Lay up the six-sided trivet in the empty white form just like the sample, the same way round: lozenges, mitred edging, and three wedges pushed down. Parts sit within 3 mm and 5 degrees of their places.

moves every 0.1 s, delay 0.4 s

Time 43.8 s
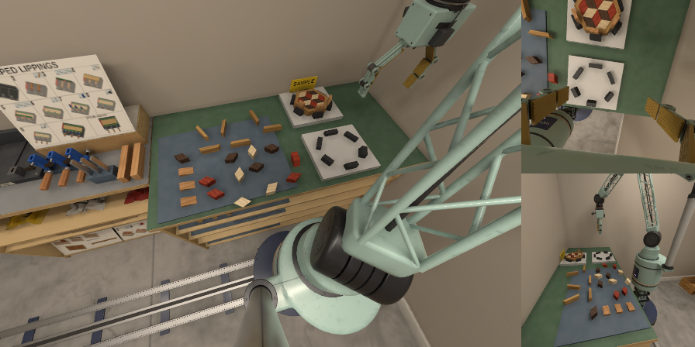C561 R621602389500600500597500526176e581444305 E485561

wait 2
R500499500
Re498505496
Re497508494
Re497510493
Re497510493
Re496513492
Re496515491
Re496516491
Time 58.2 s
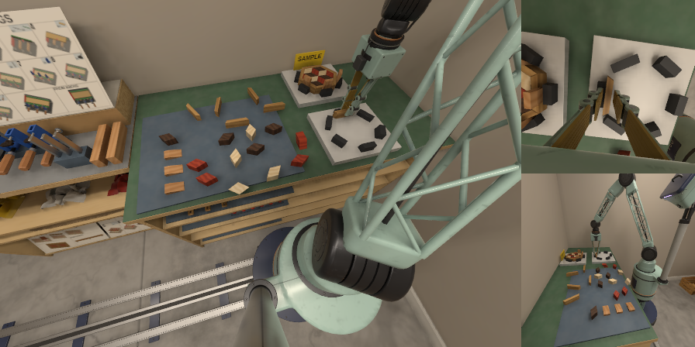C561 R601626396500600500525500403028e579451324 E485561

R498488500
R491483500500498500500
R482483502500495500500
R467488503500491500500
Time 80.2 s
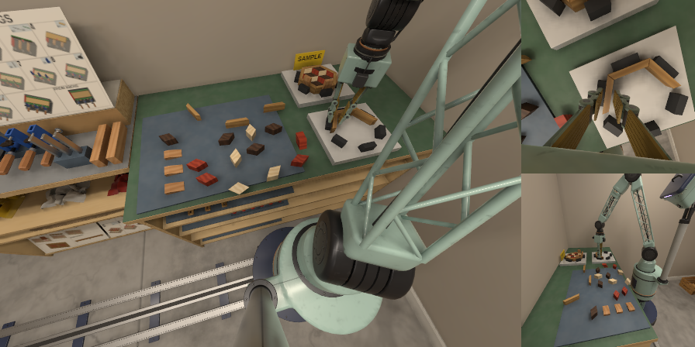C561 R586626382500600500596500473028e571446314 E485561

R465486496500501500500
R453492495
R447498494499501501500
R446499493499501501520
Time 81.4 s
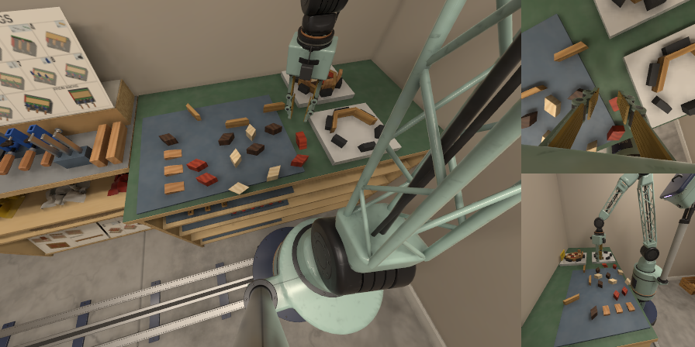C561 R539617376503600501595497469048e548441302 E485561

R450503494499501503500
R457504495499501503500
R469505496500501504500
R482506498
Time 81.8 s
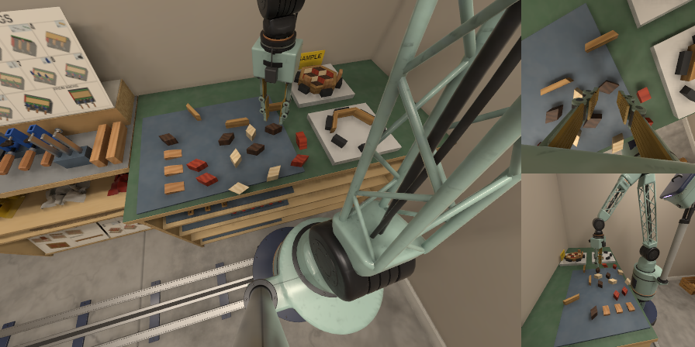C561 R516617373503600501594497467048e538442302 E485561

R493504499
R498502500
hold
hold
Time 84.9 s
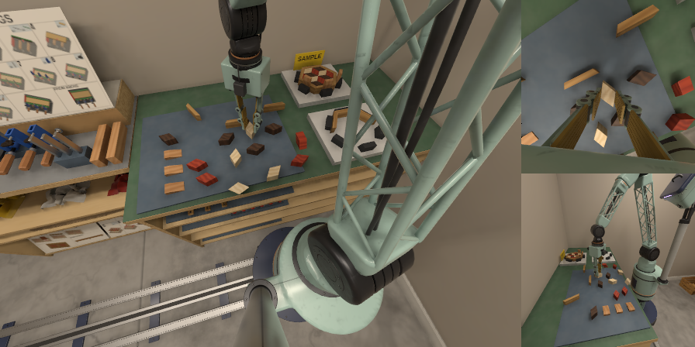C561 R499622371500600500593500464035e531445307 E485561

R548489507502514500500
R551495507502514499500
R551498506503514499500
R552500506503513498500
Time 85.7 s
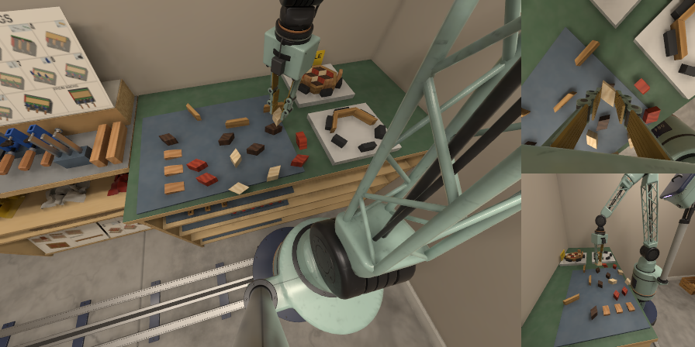C561 R532611375495600506576508435035e550438294 E485561

R551501506503514499500
R552501506503514499500
R552501506502514499500
R551502506501514499500
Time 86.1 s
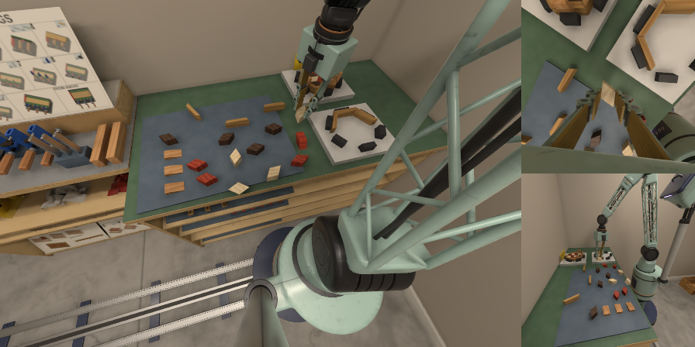C561 R554611378494599510560512421035e558438292 E485561

R550503506501514499500
R547504506502513499500
R541505505502511499500
R528506503501508498500
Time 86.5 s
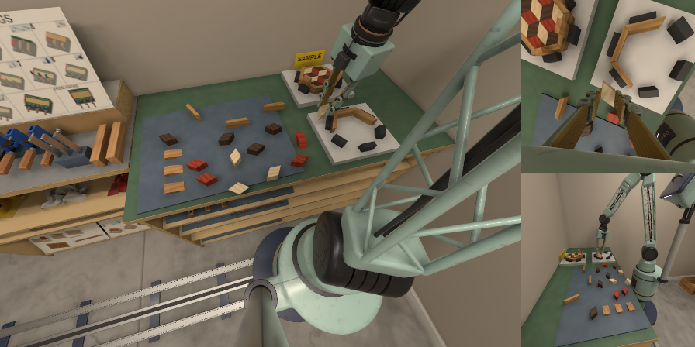C561 R579611381493599515540517410035e566438293 E485561

R516506502500505498500
R507504501
hold
hold
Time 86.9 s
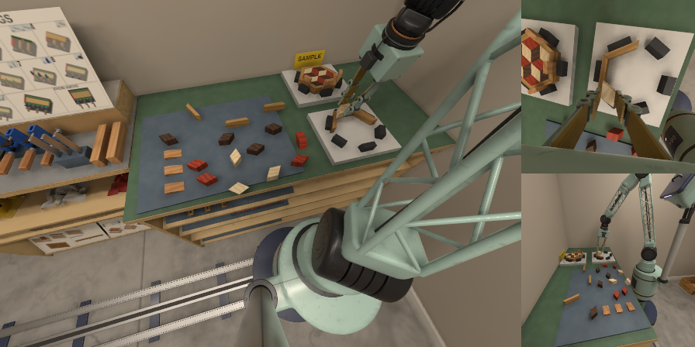C561 R594613383493598518527519406035e572440297 E485561

hold
hold
R500503500
R501506500501501501500
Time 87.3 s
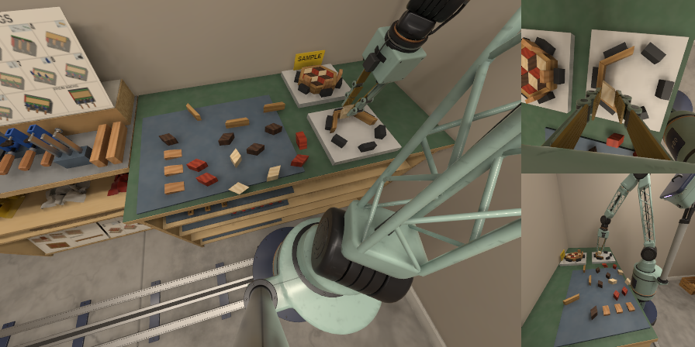C561 R596614384495598518525519405035e573440298 E485561

R501512500
R500516499
R499517501
R499514501
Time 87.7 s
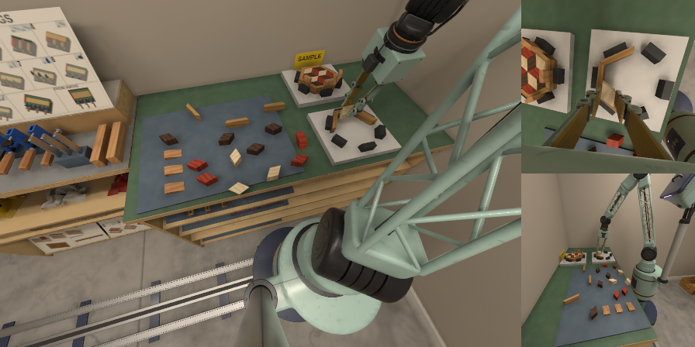C561 R596615384495598518524519405035e574440299 E485561

R499510501
R498507501
R498504502
R498502502
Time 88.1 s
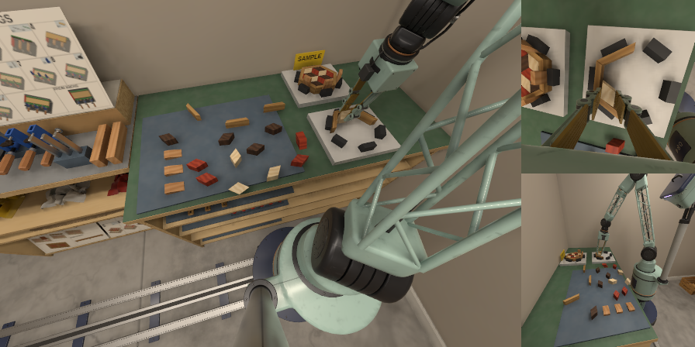C561 R596622384495598519524520405035e576443305 E485561

hold
hold
hold
R500501501500500500512
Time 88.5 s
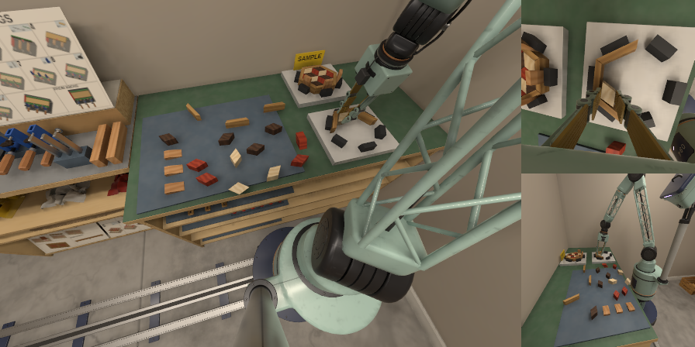C561 R595624385495598519524519405035e576443307 E485561

hold
hold
hold
hold
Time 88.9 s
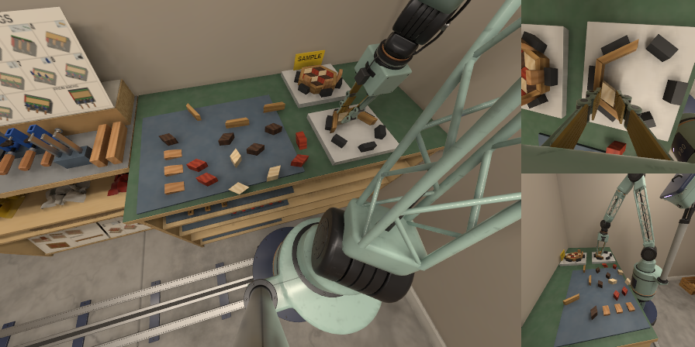C561 R595624385495598519524519405035e576443307 E485561

hold
R500499501
R500499503
R499500505
R497501507
R496500506
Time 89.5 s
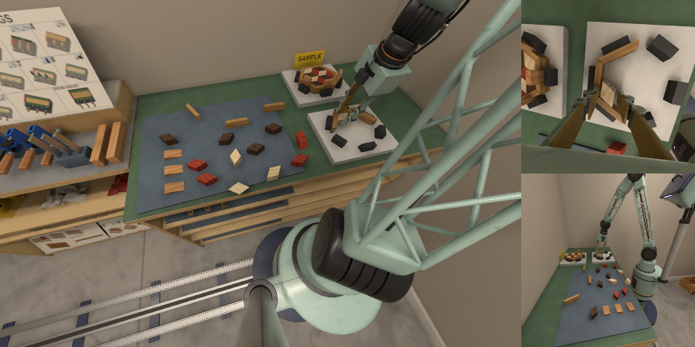C561 R595625385495598519524519405047e576444307 E485561

hold
hold
hold
R501499498
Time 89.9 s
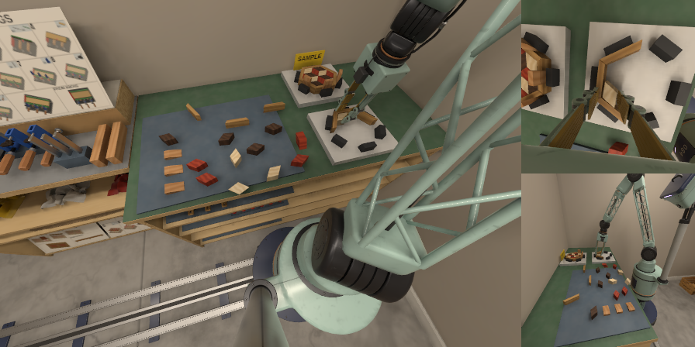C561 R594625387495598518524519405047e576444309 E485561

R502497496
R501493497
R500489499
R500487500
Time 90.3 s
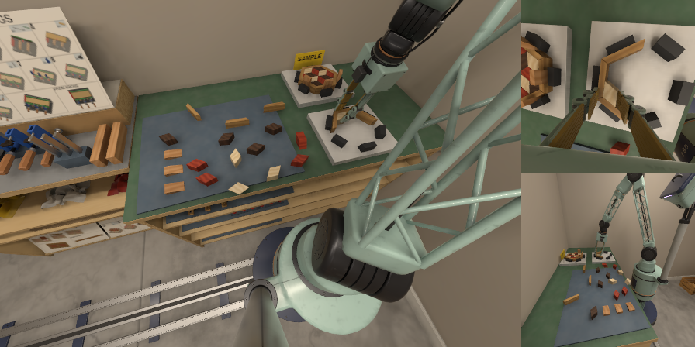C561 R594624387495598519524519405047e576444308 E485561

R500488500
R500493500
hold
hold
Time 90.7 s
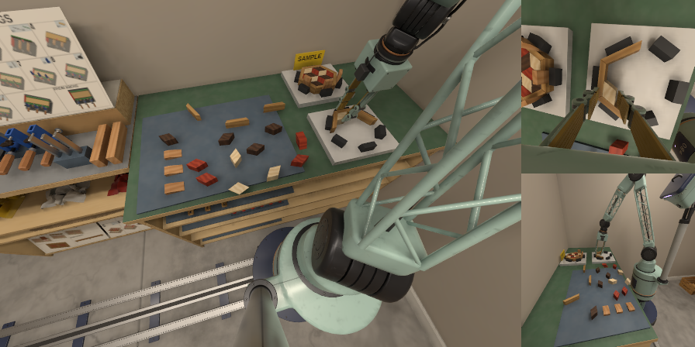C561 R594621386495598519524520405047e575442304 E485561

hold
hold
B500503500
B500509500
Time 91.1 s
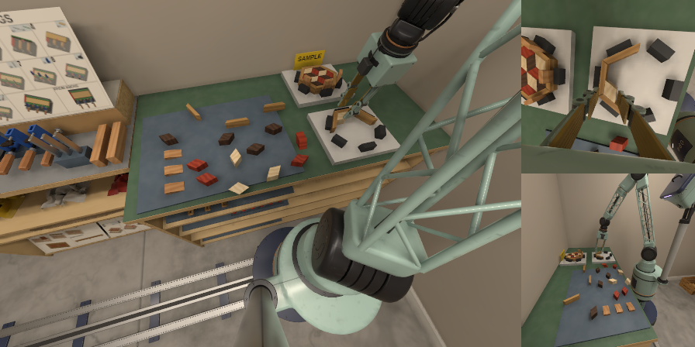C561 R594618386495598519524519405047e574442303 E485561

B500516500
B500522500
B500528500
B500534500
B500539500
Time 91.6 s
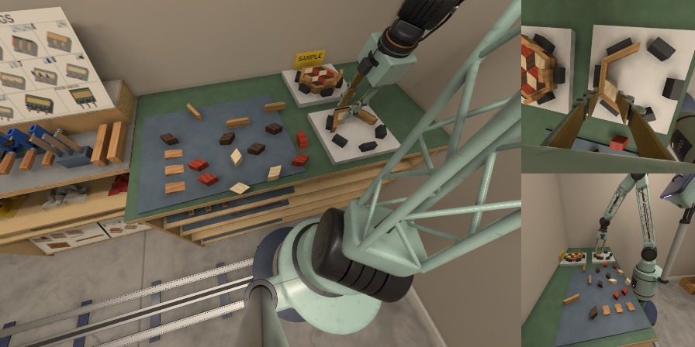C561 R594618386494598519524519405047e574442303 E485561

B500544500
B500549500
B500553500
B500557500
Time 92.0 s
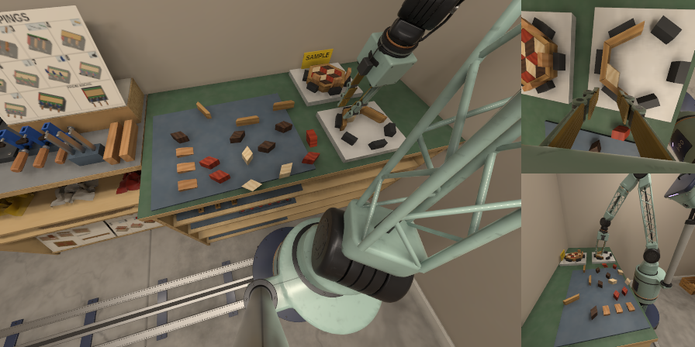C561 R594618386494598519524519405047e572442302 E485561

B500560500
B501563500
B501565500
B499566500
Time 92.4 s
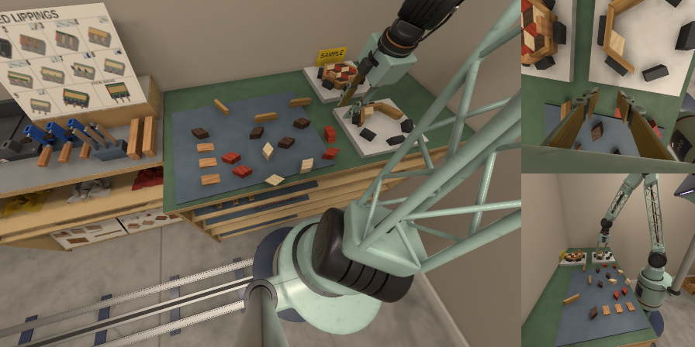C561 R594618386495598519524519405047e574442303 E485561

B500567500
B501568500
B500568500
B500567500
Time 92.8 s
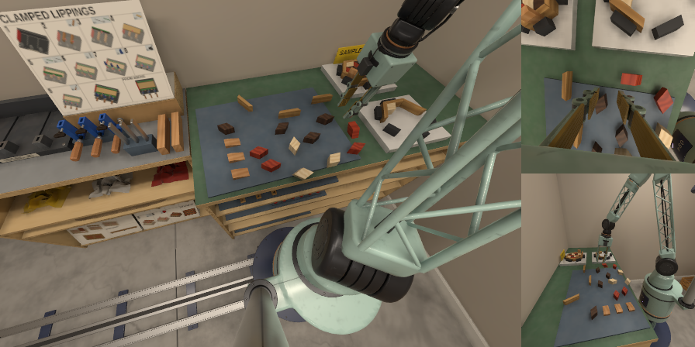C561 R594618386495598519524519405047e570442301 E485561

B500565500
B500563500
B500560500
B500557500
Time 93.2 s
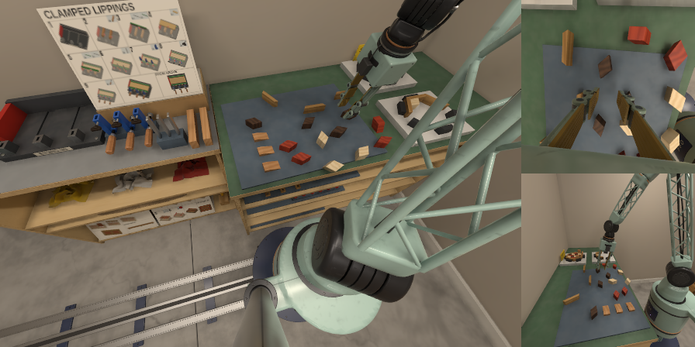C561 R594618386495598519524519405047e574442302 E485561

B500553500
B500549500
B500544500
B500539500
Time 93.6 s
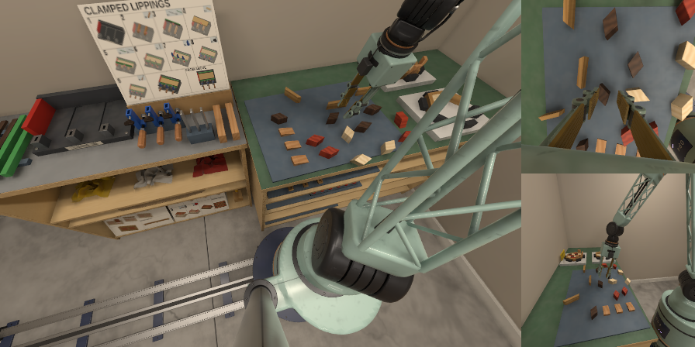C561 R594618386495598519524519405047e574442303 E485561

B500534500
B500528500
B500522500
B500516500
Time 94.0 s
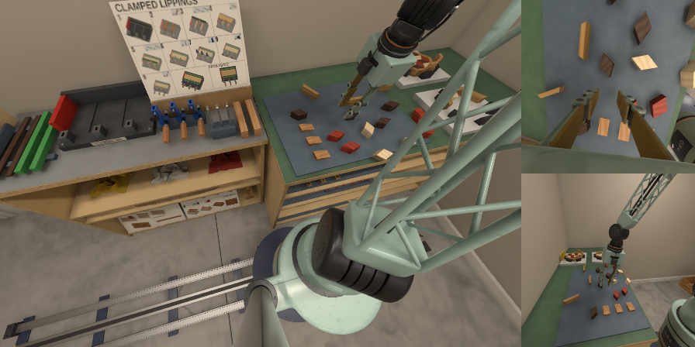C561 R594618386495598519524519405047e572442302 E485561

B500510500
hold
hold
R500500501500500500500
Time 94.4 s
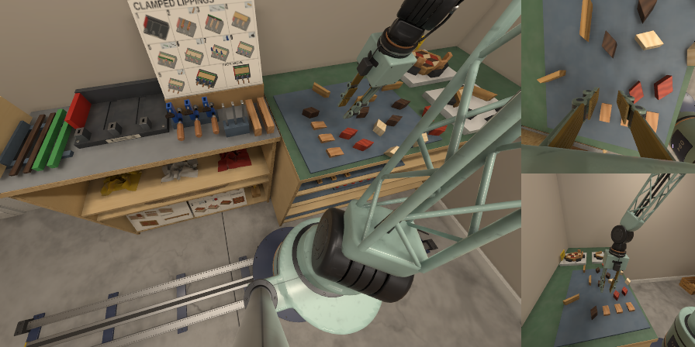C561 R594618386495598519524519405047e573442302 E485561

R496500502499499500500
R490499505498499499500
R482499511496498498500
R474500516495496498500
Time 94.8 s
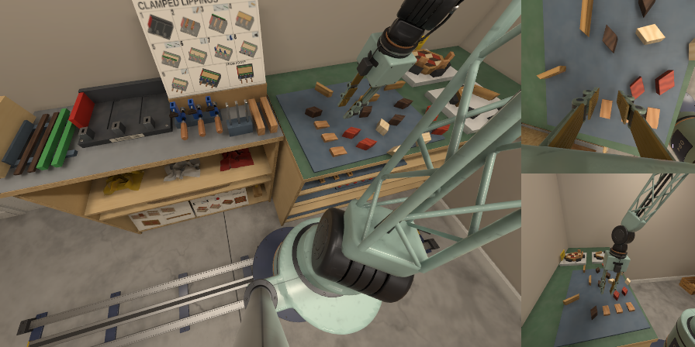C561 R594618386495598519524520405047e574442302 E485561

R467501520493495498500
R462500521492495498500
R464501521493495499500
R470502518494496500500
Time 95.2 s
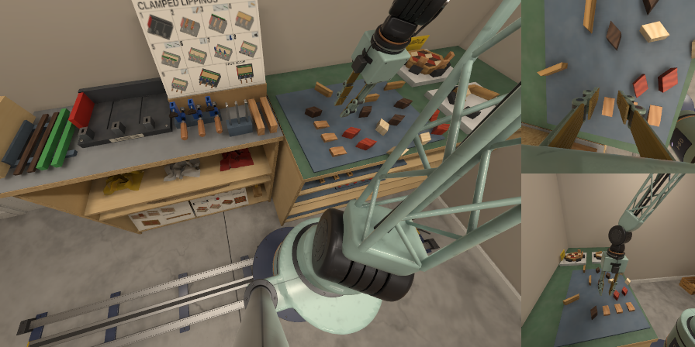C561 R586618391497599513528514405047e570443307 E485561

R480503512496497500500
R488504507
hold
R499501500500500502500
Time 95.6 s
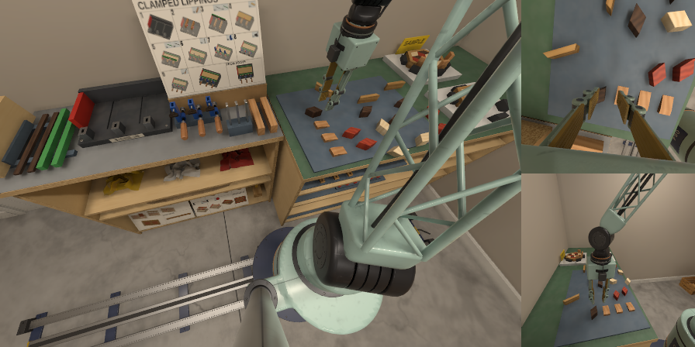C561 R573618399501600503535503406047e563447318 E485561

hold
hold
hold
hold
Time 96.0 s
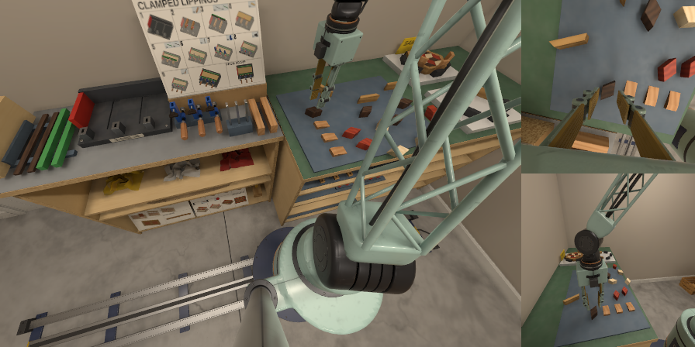C561 R568619401501600500536500407047e562448321 E485561

R500504501
R501509501501500500500
R501515501
R500517499
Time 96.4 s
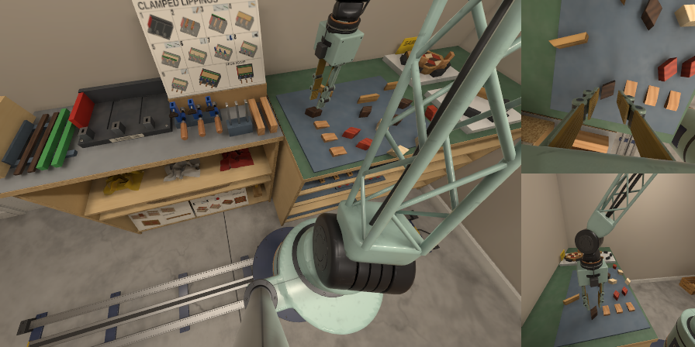C561 R568619401500600500537500407047e562448321 E485561

R500516500
R500512500
R500508500
R500504500
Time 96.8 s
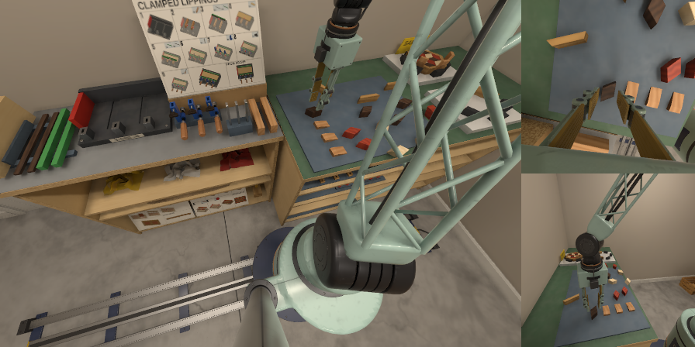C561 R568624402500600500537500407047e562450326 E485561

R500501500
hold
hold
R500500500500500500483
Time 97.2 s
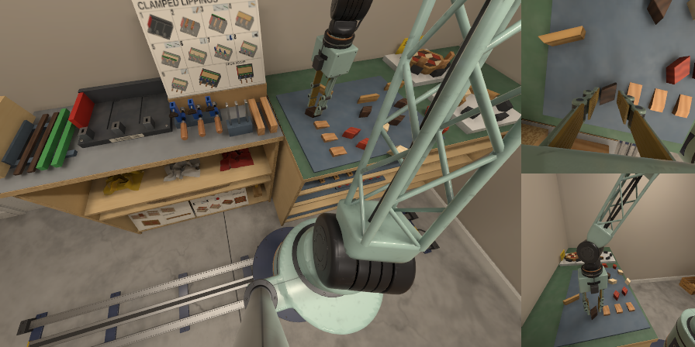C561 R568629401500600500537500407047e563451329 E485561

hold
hold
hold
hold
hold
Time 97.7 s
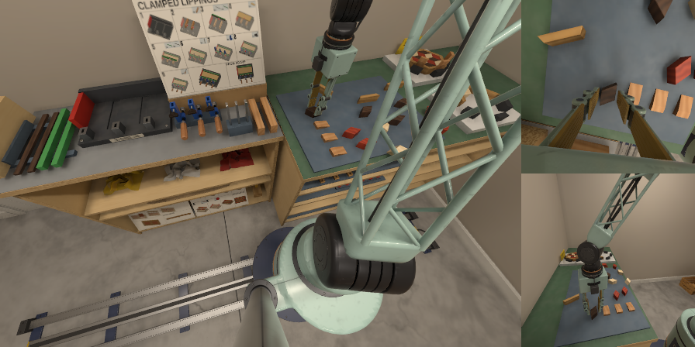C561 R568629402500600501537501407040e563451329 E485561

R500500500500500500494
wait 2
R500494500
R500486500
R500478499
R503473501
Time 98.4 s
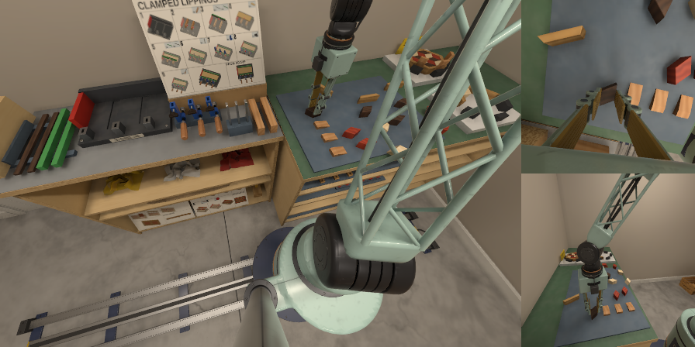C561 R568629402500600501537501407035e563451329 E485561

R515471504
R530475507500501501500
R542483510501501501500
R549490510
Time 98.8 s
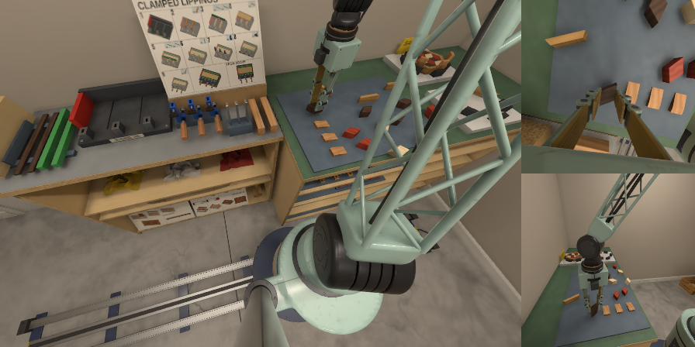C561 R570618402500600501537501407035e562448322 E485561

R552496511501501499500
R554499510501501498500
R554500509502501498500
R553501509502501498500
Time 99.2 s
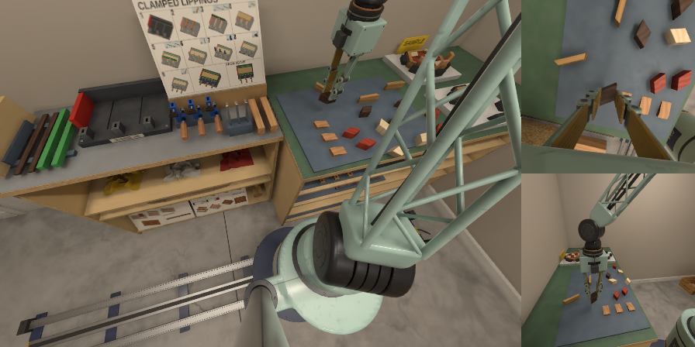C561 R588611406497600502536503407035e570447318 E485561

R553501508502501498500
R553501508502501498500
R554501508502501498500
R553501507502501498500
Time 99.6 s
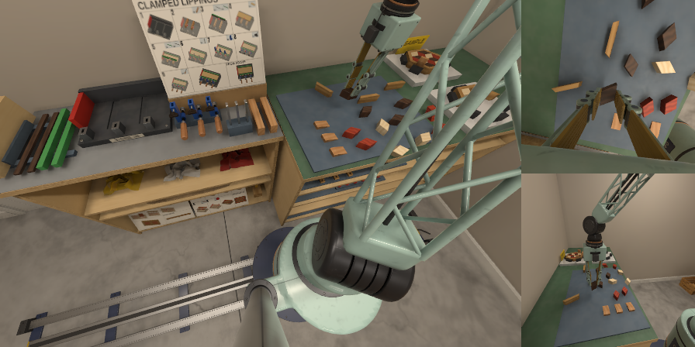C561 R611611410496600504534505406035e581450322 E485561

R553501506502501498500
R554501507502501498500
R554501507502501498500
R554501506502502498500
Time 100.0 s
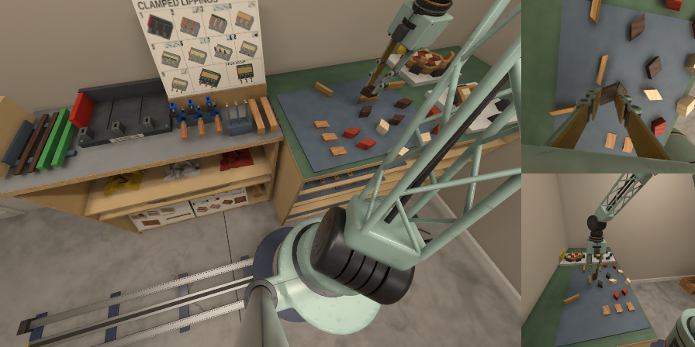C561 R632611413496600506533507406035e593454325 E485561

R554501505
R554501505502501498500
R554502506
R554501505502501499500
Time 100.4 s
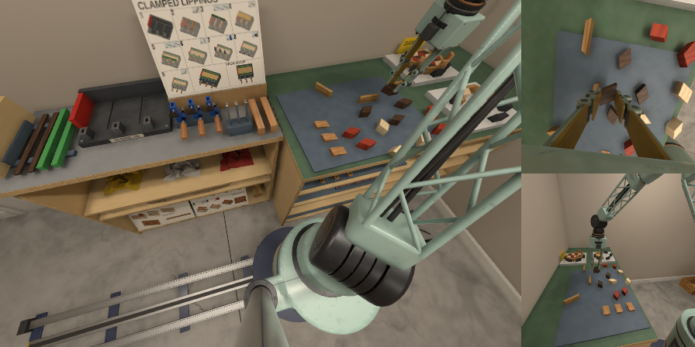C561 R658611416496600509531510405035e605459328 E485561

R554501505502501499500
R554501505502501499500
R553502505502502498500
R553502505502502498500
